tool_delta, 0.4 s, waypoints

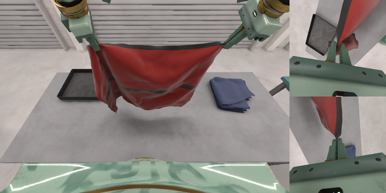R 297 219 387, -17 94 30, -1 -31 95, 3. L -174 220 382, -1 95 31, 26 30 -92, 11. Base. Head 0 54. Camera 1554, 0 81 58, 100 0 0

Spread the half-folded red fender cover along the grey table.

R500500500501501501497 L500500499499501500495 B500500500 E501500
